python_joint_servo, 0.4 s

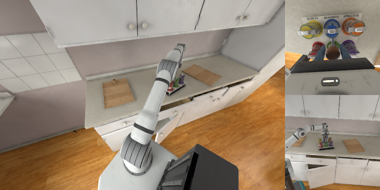R joints 81 55 43 0 82 -64, 171 -712 151, 0 1 -100, -29 -96 0, 48. Torso joints 507. Base. Head -55 46. Camera -30 84 655, 40 -57 -72, -82 -57 0
arm.servo_j([1.416, 0.964, 0.750, -0.002, 1.434, -1.124])
arm.gripper.move(0.048)
torso.move(0.507)
base.move(0.000, 0.000, 0.000)
head.move(-0.960, 0.803)

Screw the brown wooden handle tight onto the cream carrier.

arm.servo_j([1.415, 0.962, 0.752, -0.005, 1.432, -1.985])
